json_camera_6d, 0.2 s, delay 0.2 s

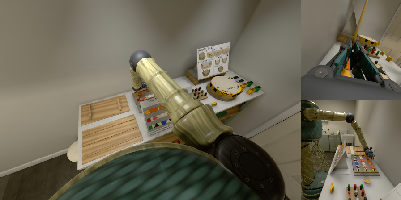R 84 -193 1073, 93 -30 22, 37 70 -61, 7. Base. Head -27 50. Camera 825, 0 -65 -76
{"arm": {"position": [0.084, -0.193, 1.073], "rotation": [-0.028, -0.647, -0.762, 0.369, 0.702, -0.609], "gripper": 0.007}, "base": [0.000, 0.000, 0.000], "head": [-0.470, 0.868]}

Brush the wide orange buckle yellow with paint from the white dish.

{"arm": {"position": [0.093, -0.176, 1.060], "rotation": [-0.023, -0.643, -0.765, 0.376, 0.704, -0.603], "gripper": 0.000}, "base": [0.000, 0.000, 0.000], "head": [-0.470, 0.868]}
